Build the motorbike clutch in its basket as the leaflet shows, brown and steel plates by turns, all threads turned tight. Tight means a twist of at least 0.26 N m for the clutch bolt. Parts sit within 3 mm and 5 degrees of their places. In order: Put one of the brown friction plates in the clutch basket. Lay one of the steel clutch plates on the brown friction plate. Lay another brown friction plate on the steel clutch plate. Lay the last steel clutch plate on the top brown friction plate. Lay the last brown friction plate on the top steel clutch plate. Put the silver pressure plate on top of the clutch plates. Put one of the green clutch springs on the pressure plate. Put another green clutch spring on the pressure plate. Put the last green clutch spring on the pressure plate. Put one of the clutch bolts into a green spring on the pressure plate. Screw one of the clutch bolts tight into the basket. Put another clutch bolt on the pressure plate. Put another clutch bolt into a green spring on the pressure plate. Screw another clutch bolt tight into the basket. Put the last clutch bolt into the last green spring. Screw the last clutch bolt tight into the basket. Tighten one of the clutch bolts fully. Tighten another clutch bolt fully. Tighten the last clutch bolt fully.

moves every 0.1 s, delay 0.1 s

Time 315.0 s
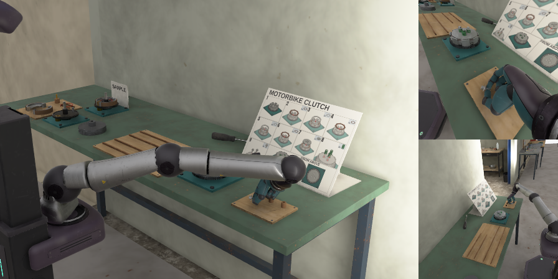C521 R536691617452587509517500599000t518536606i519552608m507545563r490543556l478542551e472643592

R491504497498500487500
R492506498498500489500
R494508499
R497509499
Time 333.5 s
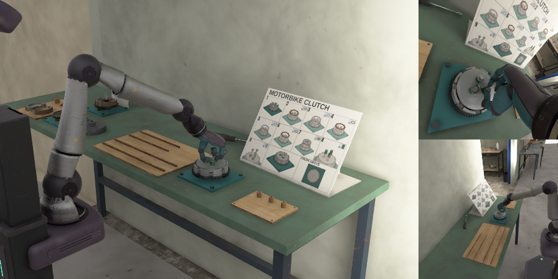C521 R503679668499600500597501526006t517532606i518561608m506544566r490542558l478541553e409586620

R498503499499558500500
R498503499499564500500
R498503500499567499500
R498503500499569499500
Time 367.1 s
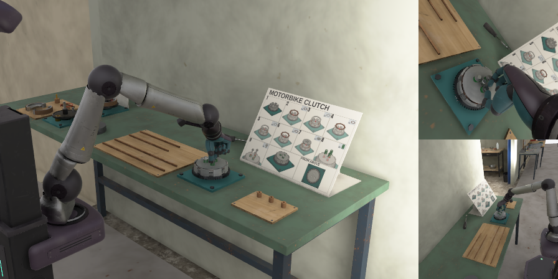C521 R505679668501600499523501597003t517535605i518560608m506545562r490542557l478542551e427591606

R498504502500429501500
R499502501500429501500i500501501
R499503500500430501500
R498504500500433501500t500499501i500495501m500498512r500498509l501497509
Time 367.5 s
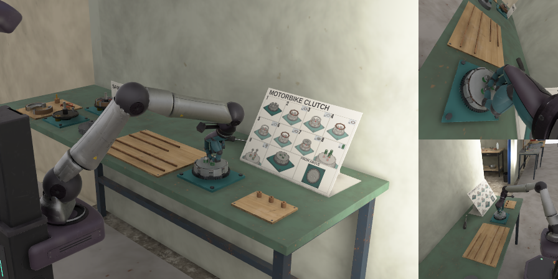C521 R504679669501600500447500585004t518534606i518560608m506545562r490542557l478542551e446603605

R498505499499451501500i500495500
Ri501495500
Ri500498500m500501503l500500502
Rt500503499i500498499m500501500
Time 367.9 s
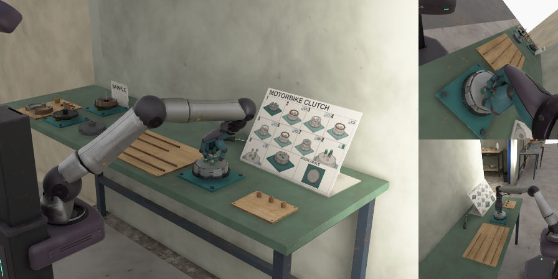C521 R503679670500600501412499547001t518533606i519556608m506543574r490540566l479539560e457615612

Rt500505498i500496498m500500498r500501498l500500498
R500503499499503500500i501496498m500500497r500500497l500500497
R500503498499521500500t500505498i501495498m500500497
R501504498499541500500i501494497m500500497r500500497l501500497
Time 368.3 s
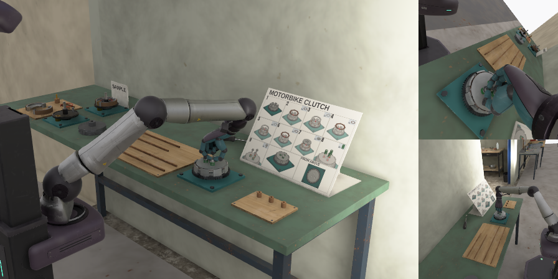C521 R503679670500600501412500547000t517535606i519556607m506543572r490540563l479539558e457616612

R501504498499558500500t501506497m500500497r500500497
R502505498499565500500t502507497i501493496m500500497l501501498
R502506498499568500500t502508496m500500497r500501497l500501498
R501505497499569500500i501492496m500500497l500501498
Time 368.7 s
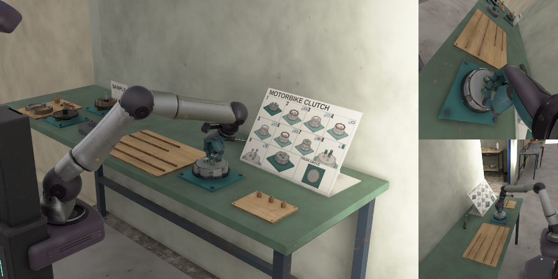C521 R504679670500600500453500588000t517535606i519556607m506543568r491540560l479540555e449606605

R500506497500569500500
R500506497500569500500t501509496m500500497r499501498l500501498
R499506497500567500500
R500508496500564501500
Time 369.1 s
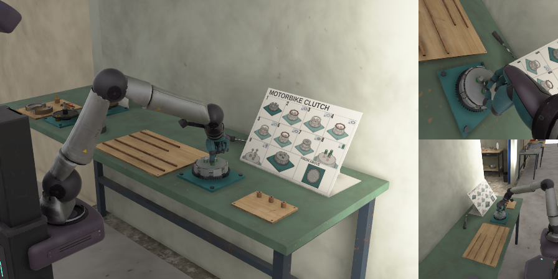C521 R504679669500600500525500597000t516535606i519555608m506544565r490541558l479541552e431593604

R499507497501548500500i502492495m500501499r500501499l500501499
R499506498501529500500
hold
hold
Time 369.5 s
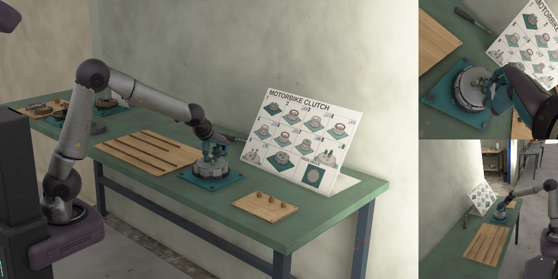C521 R504679668501600501569499573000t517535605i520556608m506544563r490542557l478542551e418588610

hold
hold
R499510500t502510496i501489493
R499514500499502501500t503515493i502485490
R498515500499514501500i502484490
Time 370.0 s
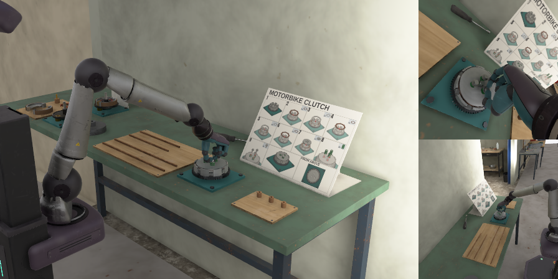C521 R504679668501600501570499571000t517535605i520556608m506544563r490542557l478542551e417587611

R498515500499527502500t502516492
R498514500499538501500t502517492r500501499
R498514500500542501500
R498514500500544501500
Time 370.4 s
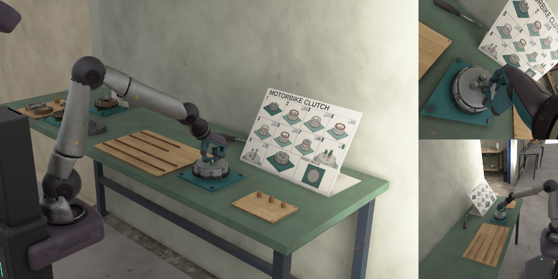C521 R504680668500600500584499554000t517535604i519556607m506544563r490542556l478542551e413587616

R498514500500546501500
R498514500499548501500
R498513500499549501500
R498513500498542500500
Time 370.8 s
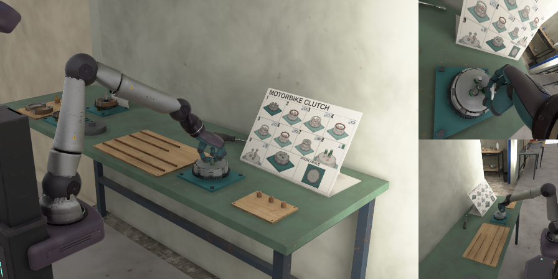C521 R503680668500600501600500509000t516535604i519557607m506544563r490543556l478542551e405588629

R498512500499528500500
R498510500
R498506500
R498503500499502501500t503509496i502491496
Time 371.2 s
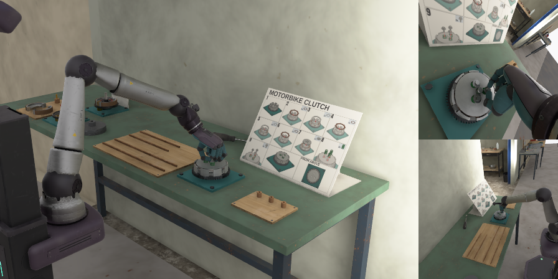C521 R503680668501600501596499473001t514535605i519557607m506544563r490543556l478542551e402591640

R499502500t501500500i500499500
R499499500t500497501i499502500
R499493500t500496500i499503500
R499487499
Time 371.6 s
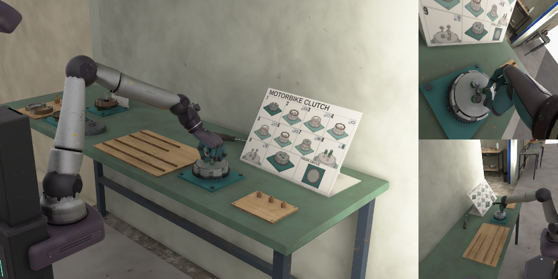C521 R503680668500600500596500472001t514535605i519557607m506544563r490543556l478542551e402592640

R500482499t500499499
R500483499t502500500i500503500m500499505r500498504l501498503
Rm500500506l500499503
Rt502500501i499502501m500500506r500498507l501498505
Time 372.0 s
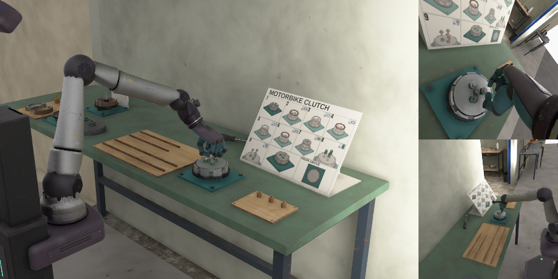C521 R503675668500600500596500472006t515532605i518560607m506544564r490543557l478542552e401590638

Rm500500506l500499503
Rt501500501m500499505
Rt501500500m500500502r500500502l500500502
Rm500500502r500500502
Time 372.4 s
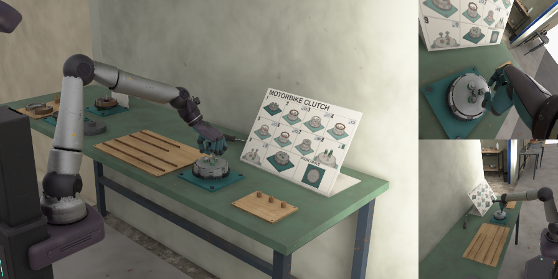C521 R503673668500600500596500472007t517531606i518562608m506543572r490540563l478540556e401590638

Rr500500502l500500502
Rr500500502
Rl500500501
R500500500
R500496500
R500490500l501499501
R499486499
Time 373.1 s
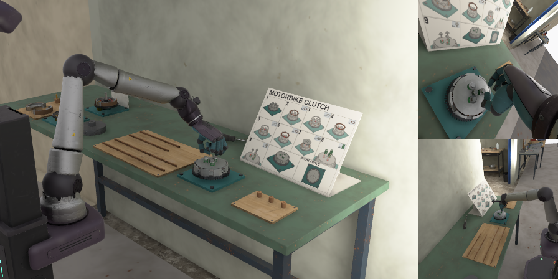C521 R503673668500600500596500472006t517531606i518562608m506543574r490540566l478540559e401590638

R500485499
R500489499
hold
hold
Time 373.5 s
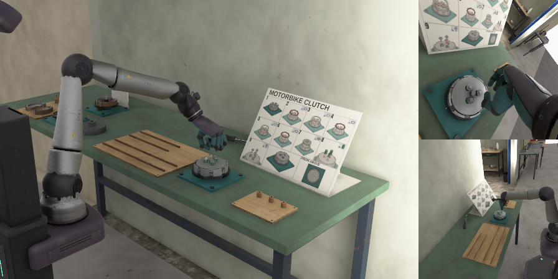C521 R503668668500600500596500472006t517531606i518562608m506543574r490540566l479539560e400589636

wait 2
Rt501499501i500502502
Rt501493509i498510511
Rt501478517i497526517
Rt500465516i498534513
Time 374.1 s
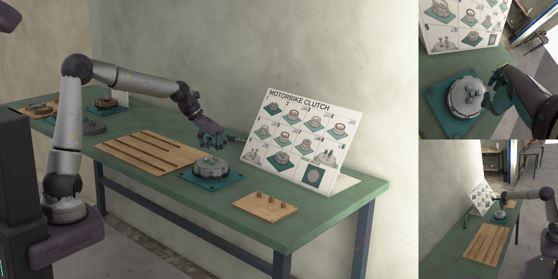C521 R503668668500600500596500472010t518530609i517566612m506543574r490540566l479539560e400589636

Rt500467509i500528505
Rt498477501
Rt497490498i500508498
hold
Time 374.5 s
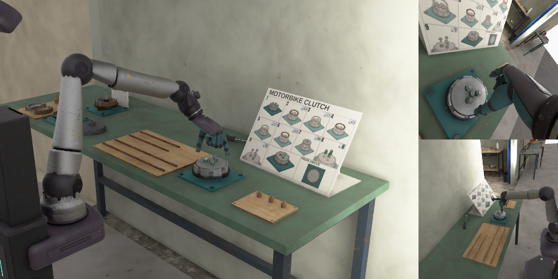C521 R503668668500600500596500472066t518492624i515602625m506543574r490540566l479539560e400589636

hold
R502502508500503500500t499512501i500488501
R504503516500506500500t500516501
R506503524500508500500t500514501i500487501
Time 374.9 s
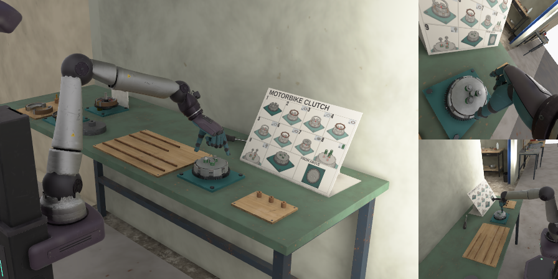C521 R503668668500600500596500471067t515491624i515602625m506543574r490540566l479539560e400589636

R506503525500508500500t500511500i500490500
R504503518500506500500t500513500i500489500
R502502510500504500500t500513500i500490500
Rt500511500i500489500
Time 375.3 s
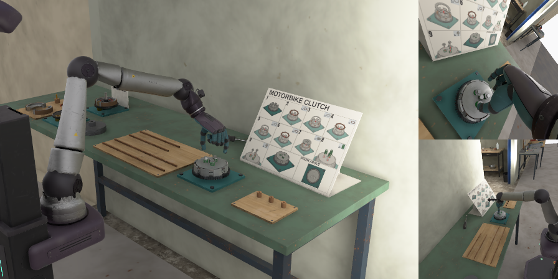C521 R505669676500600500593500463040t515509625i515584626m506543574r490540566l479539560e403593644

Rt500509500i500488500
R500501499t500508500i500487500
Rt500509500i501486500
Rt500510500i500493500
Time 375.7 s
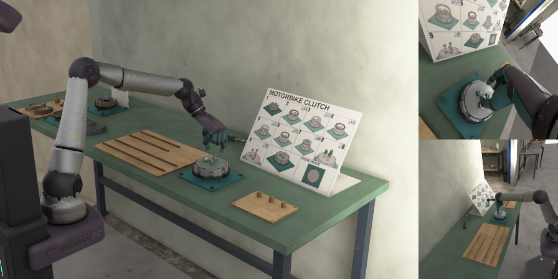C521 R505669677500600500592500462020t515522625i515570626m506543574r490540566l479539560e403594645

Rt500504500i500497499
Rt500508498i501489497m500500499r500500499l500500499
Rt500504500i500498500m499500500r499500500l500501500
Rt500507498i501493498m500500499r500500499l500500499
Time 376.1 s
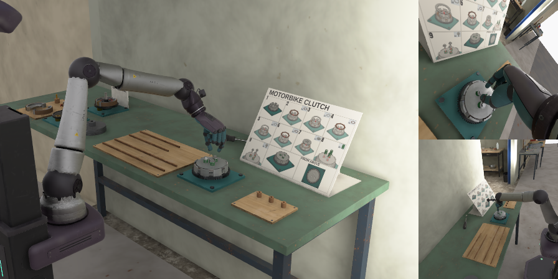C521 R505669677500600500592500462007t515530624i516561625m506543574r490540566l479539560e403594645

Rt500500501i500504501m500500501r500500501l500500501
R500500498r500500501
Rr500500501
Ri499502501r500500499
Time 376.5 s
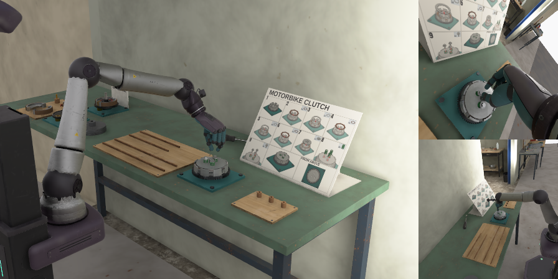C521 R505669677500600500592500462003t515534624i516559625m506543574r490540567l479539560e403594645

Rr500500499
Rl500500499
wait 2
R499507500
R499513500
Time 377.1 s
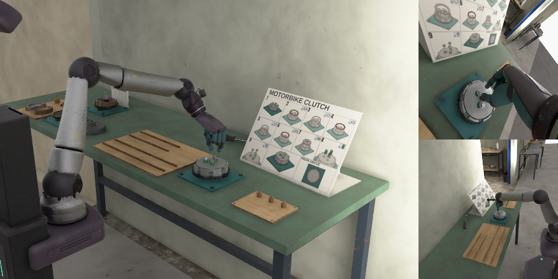C521 R505669677500600500592500462005t515533625i515561626m506543575r490540566l478539559e403594645

R499518500
R500517499
R500514499
R500511499t500506500i501493500
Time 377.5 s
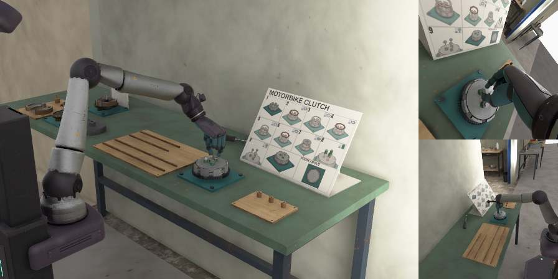C521 R505674677500600500592500462005t515533625i515561626m506543575r490540566l478539559e403595646

R500507499
Rt500506499i501493499
Ri501494498
Rt501510496i502489496m500500498r500500498l500500499
Rt501512496i502488496m500500497r500500497l501500497
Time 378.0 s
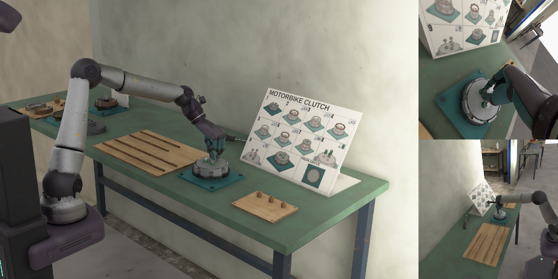C521 R505675677500600500592500462001t515535625i516557626m506543575r490540566l478539559e404595647

Rt501514496i502487496m500500497r500500497
Rt501515495i502486495m500500497r500500497l501501497
R499504500t501516495m500500497r500500497l501501498
Rt501517494i503485494m500500497r500500497l500500498
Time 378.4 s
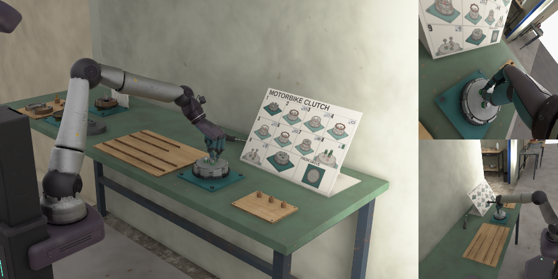C521 R505675677500600500592500462000t515536625i516556626m506544571r490540562l479540556e404595647

Rm500500497r500500497l500500498
hold
Rm500500497r500501497l500501498
R499505500
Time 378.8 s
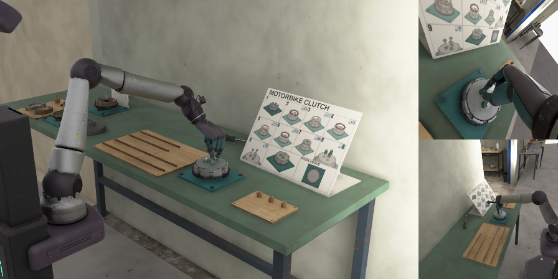C521 R505675677500600500592500461000t515536625i517556626m506544567r490540559l479540554e404595647

R499508500m500500497l500501498
R499511500
R499515500t502516495m500501498r499501499l500501499
R499516499500505501500
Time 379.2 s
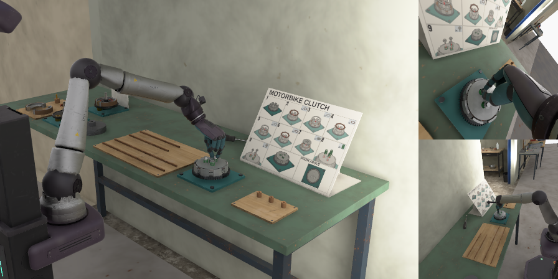C521 R505675676501600500592499461000t515536625i517555626m506544564r490541557l478541551e404595647

R498517499500515501500
R497516499500524502500m500501499r500502499
R496516498499530502500
R495516498499533502500
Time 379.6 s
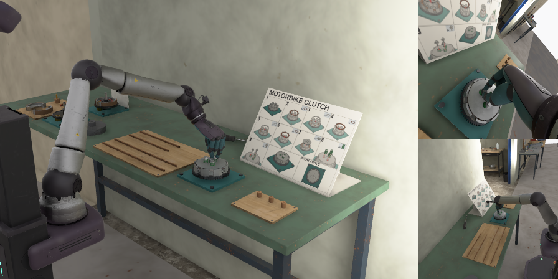C521 R506675676502600501585499447000t513535625i517554625m506545563r490543556l478542551e404597650

R495516498499534502500
R494516498499534502500
R493516498499533502500
R493516499499528502500
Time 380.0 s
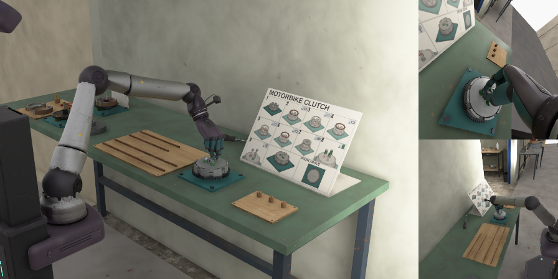C521 R505675676502600501560499420000t513535625i518554625m506545563r490543556l478542551e407604658

hold
R496513499500509503500
R499506501
R501502501t501509498i500493498
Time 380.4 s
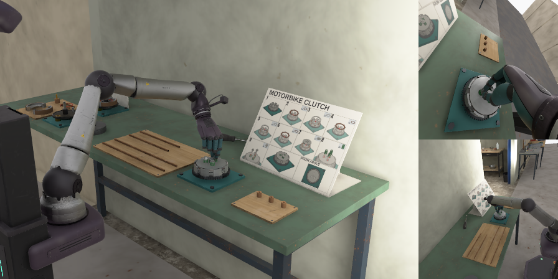C521 R505675676502600500544499410000t513535625i518554625m506545563r490543556l478542551e410608662

R501501501t501500500i500499500
R500498501t500497500i500502500
R499493500t501496500i500503500
R499489500500493500500
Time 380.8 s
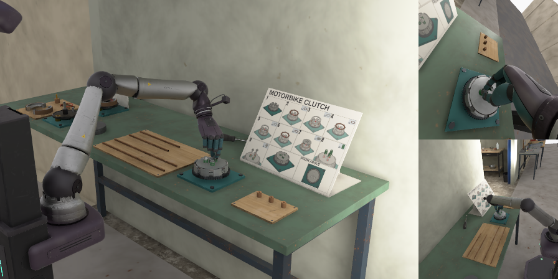C521 R505675677500600500543500410002t513534625i518557626m506545563r490543556l478542551e412609663

R499486499500480500500i500501499
R500488499500467500500t501500500i500502500m500500502r500499502l500499501
R500491499500460500500i499502500m500498507r500498506l500499503
R500494499500457499500t501501499i498502500m500500506r500499504l501497504
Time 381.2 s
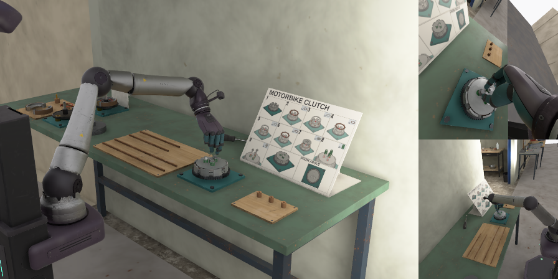C521 R505671677500600500562500422006t514532625i518559625m506545564r490543557l478541552e409605659

R499495499500457499500i499501500m500500503r500497504l501499505
R499496499500464499500t501501500i499501500m500499504r500498504
R499498500500477500500m500498504l500500503
hold
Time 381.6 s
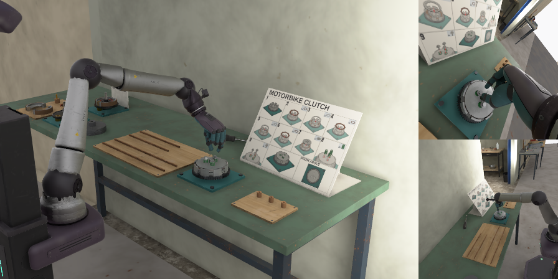C521 R505669677500600500590500457004t515533624i516560625m506544570r490539563l479540557e403595648

Rm500500502r500500502l500500502
R500501499m500501502
hold
Rr500501501
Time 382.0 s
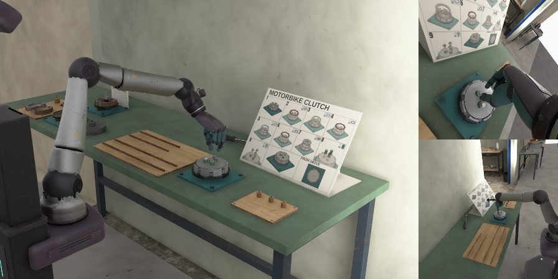C521 R505669677500600500592500462004t515533625i516560625m507543574r490539565l478539559e403594645

hold
hold
R500508499
R500514499
R500518499
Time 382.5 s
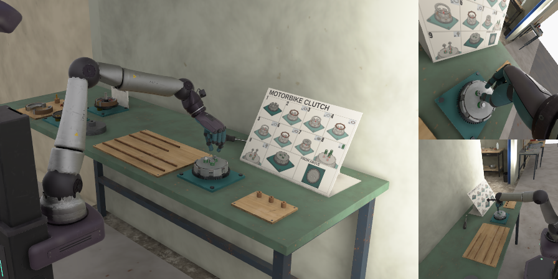C521 R505670677500600500592500461004t515533625i516560625m507544574r490540566l478540559e403594645

R500517499
R499514499
R499512499t500506500i500495500
hold
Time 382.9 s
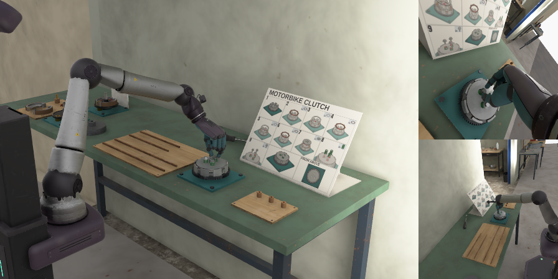C521 R505675676500600500592500461004t515533625i516560625m507544574r490540566l478540559e403595647

Rt500506500i501495500
Rt501505498i501496498
Rt501510496i502491496m500500498r500500498l501500498
Rt501512496i501489496m500500497r500500497
Rt501514496i502488496l501500497
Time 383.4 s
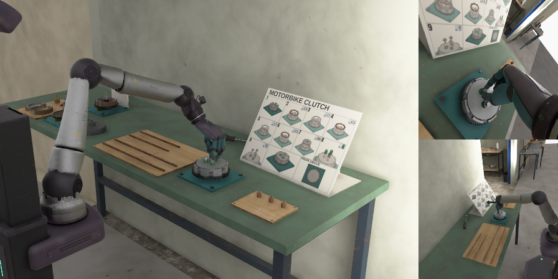C521 R505675677500600500592500461001t515535625i516558625m507544574r490540566l478540559e403595647

Rt502514496i502487496m500500497r500500497
Rt502515495i502486495m500500497r500500497l500500498
Rt502516495m500500497l500500498
Rm500500497r500500497l500501498
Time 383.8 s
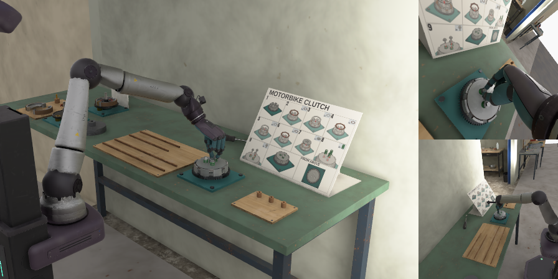C521 R505675676500600500592500461000t514536625i516557625m507544570r490540562l479540556e403595647

hold
Rt503515495m500500497r500501497l500501498
R500505500
R500507500m500500497l500501498
R500511500m500500497r500501498l500501498
R500515500
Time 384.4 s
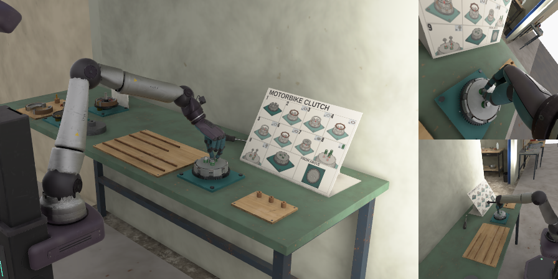C521 R505675676500600500592500461000t514537625i516557625m507544565r490541558l478541552e403595647

R500517500500505500500
R499517499500515501500m500501499r499502499
R498517499500524501500
R497516499500530501500
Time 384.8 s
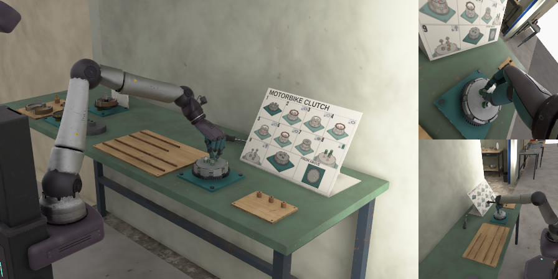C521 R505676676501600501589499454000t513536625i516555624m507545563r490542556l478542551e404596649

R496516498499533501500
R495516499499533502500
R495516498499534502500
R494516498499534502500
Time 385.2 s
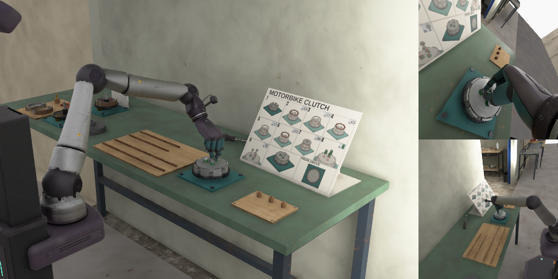C521 R505676676502600501568499426000t512536624i517554624m507545562r490543556l478542551e405602657

R494516499499528502500
R494516499499518502500
R496512500500509503500
R499506501
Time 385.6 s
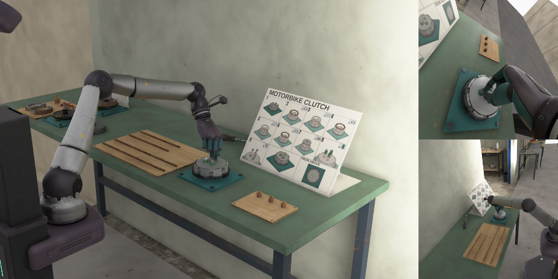C521 R505676676502600500545499411000t511537624i517553624m507545562r490543556l478542551e410608663

R501502502t503508498i501495499
R501500502t500499500i500499500
R501498502t500497500i500502500
R501493502t501496500i500502499
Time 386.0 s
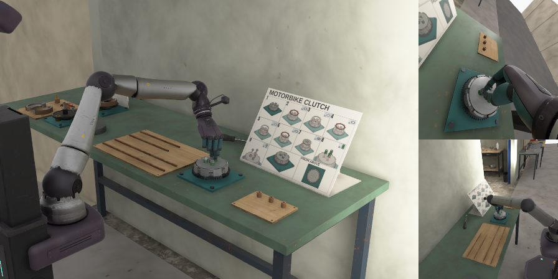C521 R505675676500600500543500410000t510536624i516555625m507545562r490543556l478542551e411609663

R500489501500493500500
R500486500500480500500
R500488499500467500500t501499500i499501501m500500502r500499502l500499501
R500491499500460500500t502499500i499503501m500498507r500498506l501498505
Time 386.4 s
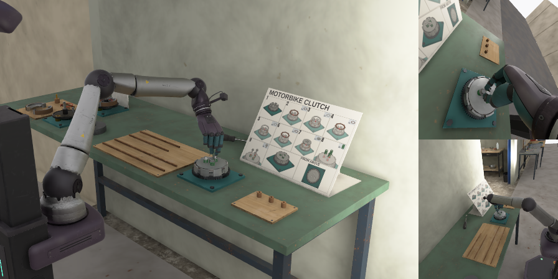C521 R505672677500600500553500415002t511533624i517556624m507545562r490543556l478542551e410608661

R499494499500457500500t503500500i499503501m500499505r500499504l500499504
R499495499500457499500m499499507r500497504l501498504
R499496499500464499500t502500500i500502500m499500505r500498504l501498503
R500497499500477499500i500501500m500500505l501499503
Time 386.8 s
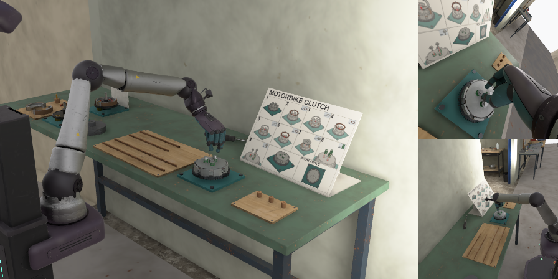C521 R505669677500600500586500449004t514533624i516559625m506544570r490540561l478539556e404598651

Rm500500502
Rm500500502r500500502l500500501
R499501499501499500500l500500502
Rr500501501
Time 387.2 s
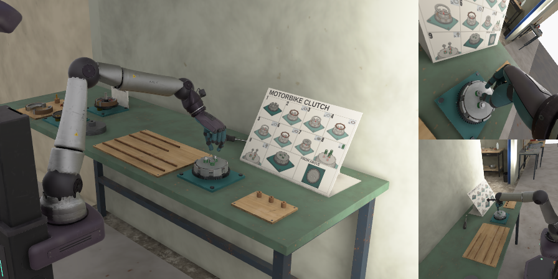C521 R505669677500600500592500462004t515533624i516560625m506543574r490539565l479539558e403594645

Rr500501501
hold
hold
R500508499
R500514500
